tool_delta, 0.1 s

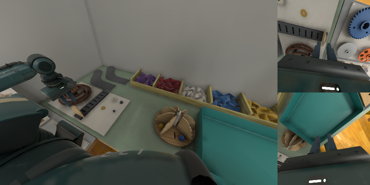R 466 223 59, -1 100 -1, 56 0 -83, 24. L -348 360 313, 0 100 0, -44 0 -90, 20. Base. Head 26 43. Camera 1324, 0 68 73, 100 0 0

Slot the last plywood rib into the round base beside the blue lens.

R500500500 L500500507 B500500500 E500499
